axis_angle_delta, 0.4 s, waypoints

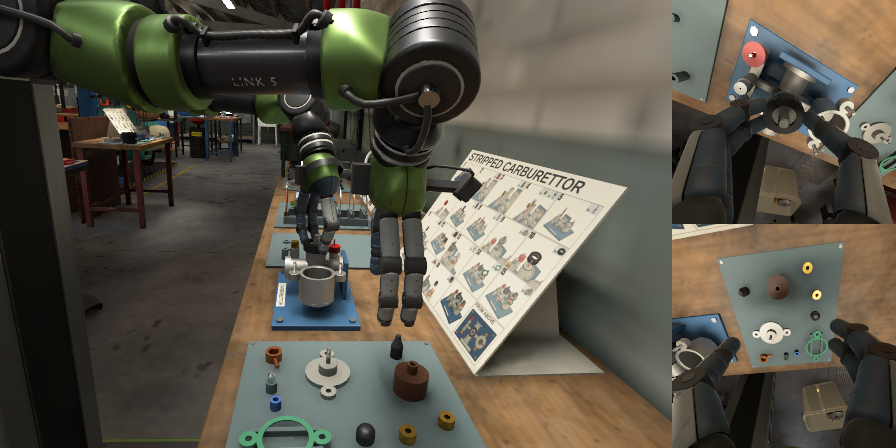R 480 -248 147, 0 0 -100, 0 -100 0, 99, tips 0 -59 145, 12 57 147, -12 57 147. L 410 16 105, 0 1 -100, 40 -92 -1, 37, tips 0 29 145, 12 -26 146, -12 -25 146. Base. Camera 388 -641 331, 8 96 -28, 100 -7 6

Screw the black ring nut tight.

right position: 0.0 0.0 0.0; rotation: -0.84 0.54 -0.01 0.1; gripper: 9.9; thumb: 0.0 0.0 0.0; index: 0.0 0.0 -0.1; middle: 0.0 0.0 -0.1
left position: -0.1 -0.1 0.0; rotation: 0.00 0.01 -1.00 56.9; gripper: 2.3; thumb: 0.0 -1.3 -0.3; index: 0.0 0.9 -0.2; middle: 0.0 1.1 -0.3
base: 0.0 0.0 0.0
